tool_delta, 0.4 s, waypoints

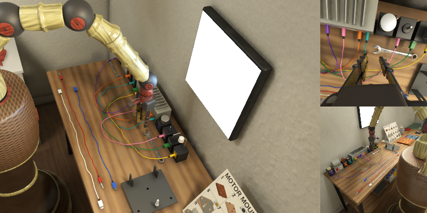R 59 1193 988, 1 100 0, 62 0 -79, 37. Base. Camera 1290, 9 73 67, 99 -12 0

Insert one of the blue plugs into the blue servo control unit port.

R456364503501500448509 B500500500
